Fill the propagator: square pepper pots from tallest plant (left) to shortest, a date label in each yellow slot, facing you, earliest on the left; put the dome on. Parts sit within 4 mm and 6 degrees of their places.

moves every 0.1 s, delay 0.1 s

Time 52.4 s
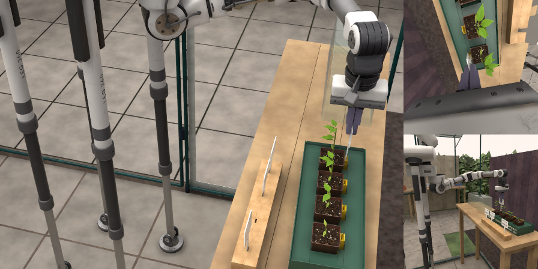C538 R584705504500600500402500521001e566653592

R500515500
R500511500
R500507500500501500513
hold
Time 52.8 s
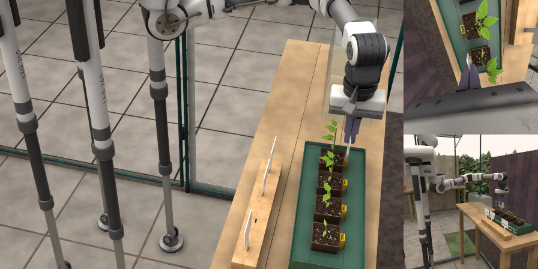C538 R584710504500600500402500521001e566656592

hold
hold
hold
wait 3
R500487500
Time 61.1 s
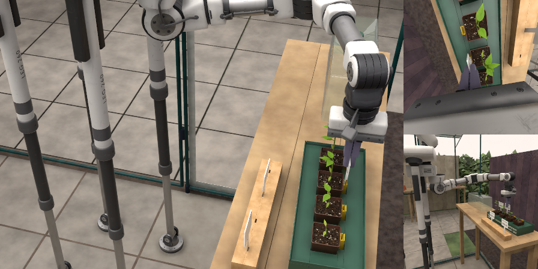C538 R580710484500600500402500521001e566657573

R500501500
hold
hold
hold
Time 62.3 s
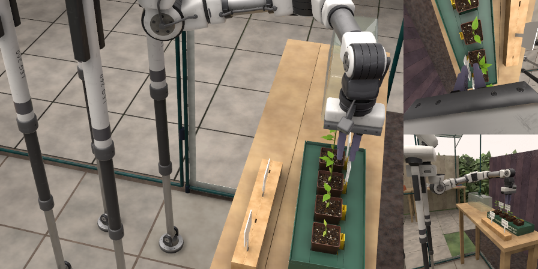C538 R575702481500600499402500522014e565653570

R454498469500501500500
R454503469500501500514
R454506469500501500500
R454507469500501500500
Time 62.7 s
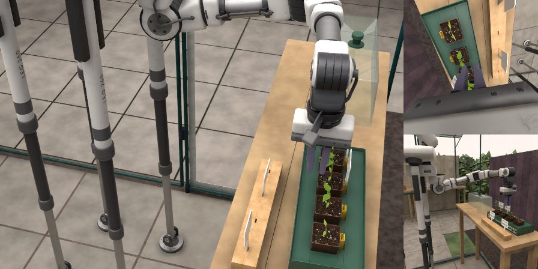C538 R557701468500600500403500523014e562651557

R454508469500502500500
R456508469
R460507472
R466505477499501500500
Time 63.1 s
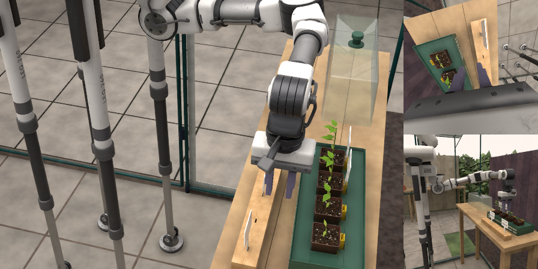C538 R537704454500600500403500525028e556651542

R476503484
R485502489500501500500
R491501493
R494501496
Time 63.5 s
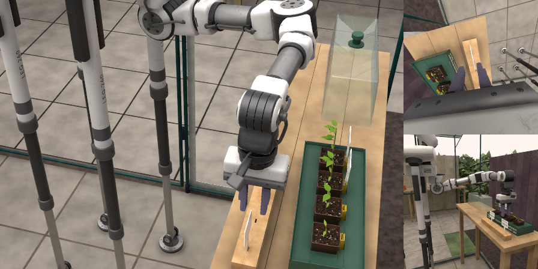C538 R526706446500600500403500526028e551652533

R497500498
R499500499
hold
hold
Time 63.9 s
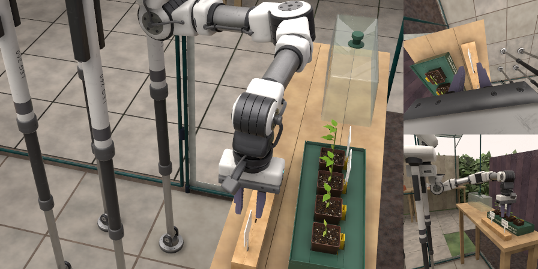C538 R525706445500600500404500526028e550652531

R501510500
R502520500
R502524500
R501521500500500500472
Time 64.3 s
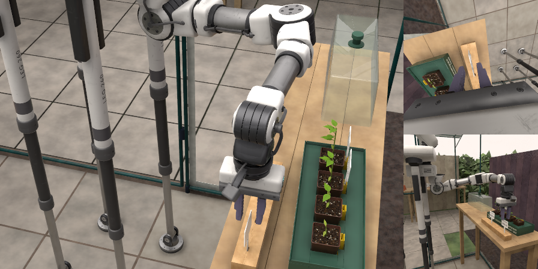C538 R525713445500600500404500526028e551655531

R500516500
R500509500
hold
R500501500
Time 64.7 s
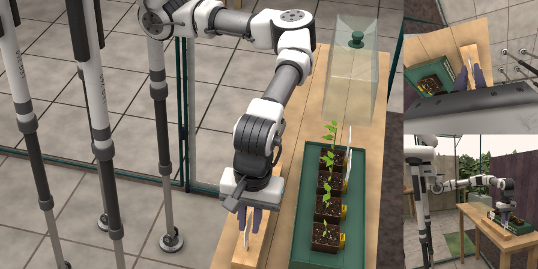C538 R525717445500600500404500526008e551658531

hold
hold
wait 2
R500487500
R501474501
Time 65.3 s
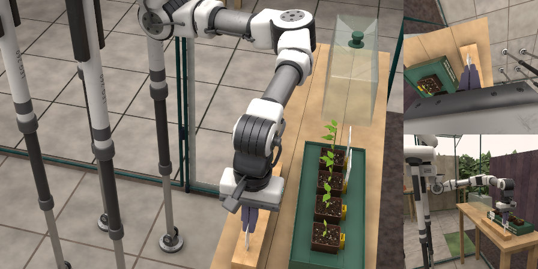C538 R525717445500600500404500526001e551658531

R505464502
R512463503
R526467505
R540475507500499500500
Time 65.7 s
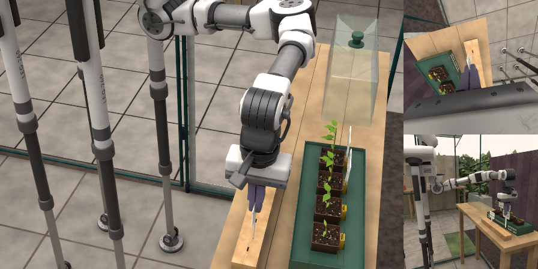C538 R529702446500600500404500527001e551651533

R548481508
R551484510500499500500
R552487510500499500500
R552491511
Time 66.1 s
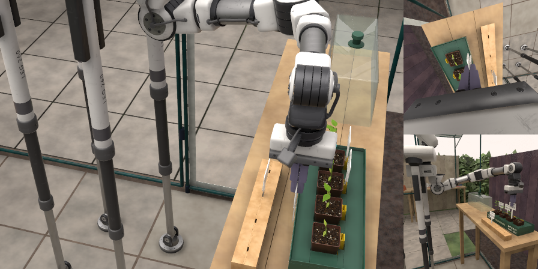C538 R550694450500600500403500525001e553648539

R551496516500498500500
R547500522
R537505527500498499500
R526509527501498499500
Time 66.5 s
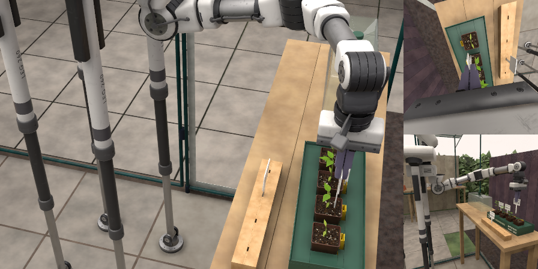C538 R571693458500600499403500523001e557648545

R514511519
R506511509
R501509503
R500506501e502507501
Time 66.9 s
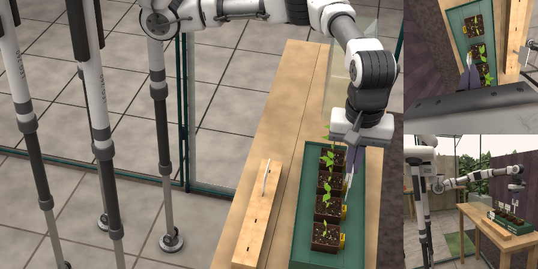C538 R576697465500600500402500522001e560650553

R500504500
hold
hold
hold
R500503499500499500500
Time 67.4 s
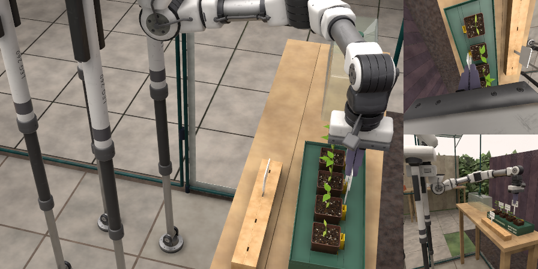C538 R576698465500600500402500522001e561652553

R500505499
R500507499
R500508500
R500508500
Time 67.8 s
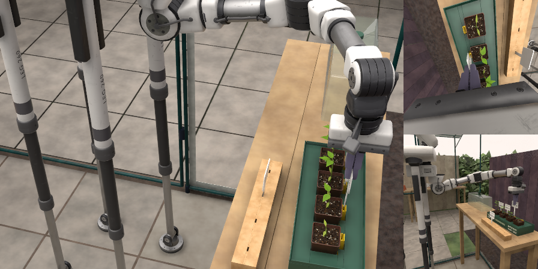C538 R576701465500600500402500521001e561652553

R500506500
R500503500
hold
hold
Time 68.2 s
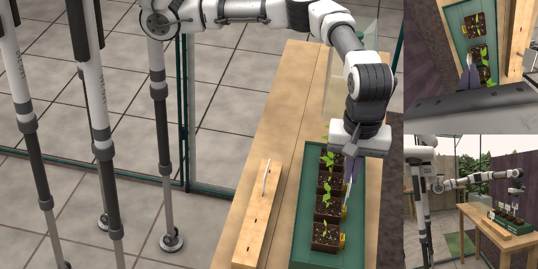C538 R576703465500600500402500521001e561654553

R500507500
R500514500
R500517500
R500515500
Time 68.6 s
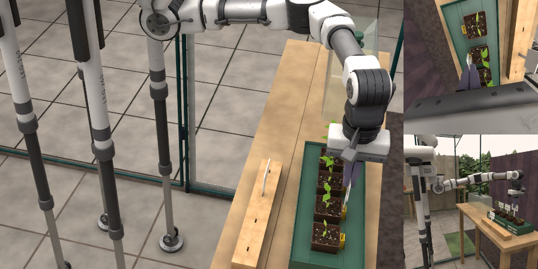C538 R576707465500600500402500521001e562655553

R501511500
R501507500500500500513
R500503500
hold
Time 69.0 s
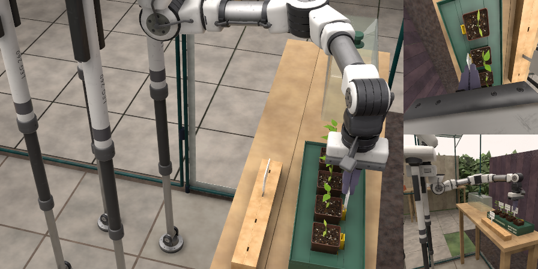C538 R576711465500600500402500521001e562657553

hold
hold
hold
hold
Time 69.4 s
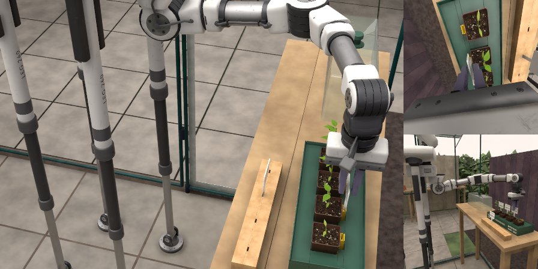C538 R576711465500600500402500521014e562657553

hold
R499489500
R497478501
R487476506
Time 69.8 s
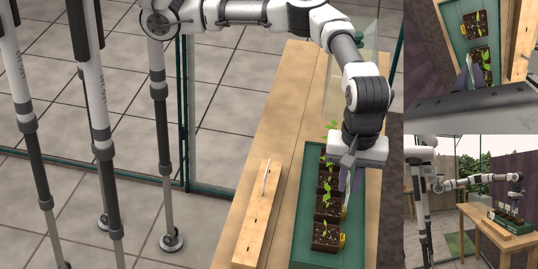C538 R576708465500600500402500521014e562657553

R476482512
R464489518500501500500
R455495522500502500514
R451503525500502500500
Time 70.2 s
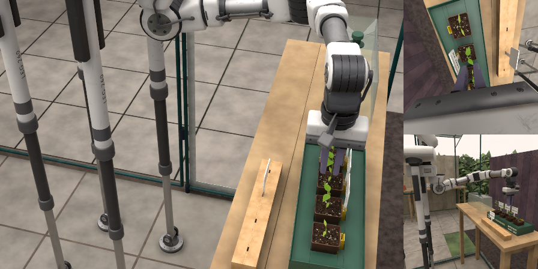C538 R564701470501600500402500522014e563652559

R451508525500502500500
R456510521500502501500
R462510518500502501500
R472508513500502501500
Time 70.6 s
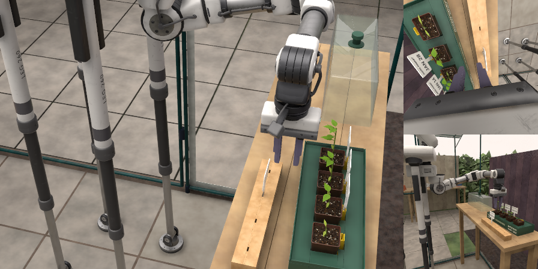C538 R544704480501600500403501525028e564650567

R482505508
R490502504
R494501502
R497501501
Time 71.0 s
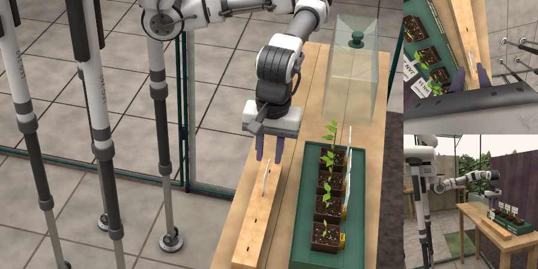C538 R536706483500600500403500526028e565651569

R498501501500501500500
hold
hold
hold
R499510500
